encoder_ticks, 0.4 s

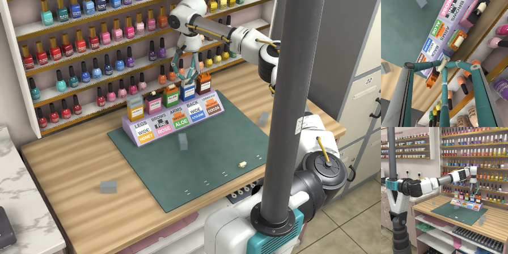R joints 107 32 -105 53 102 -88 21, 765 -355 150, 3 0 -100, 100 -2 3, 11, tips 0 -16 199, 7 6 197, -9 6 198. Torso joints 290. Base. Camera -329 477 1192, 58 -45 -68, -59 -81 4
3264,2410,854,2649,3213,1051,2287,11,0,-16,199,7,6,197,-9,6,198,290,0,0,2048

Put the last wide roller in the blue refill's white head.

3264,2410,854,2649,3213,1052,2287,16,0,-19,199,9,8,198,-12,8,198,290,0,0,2048
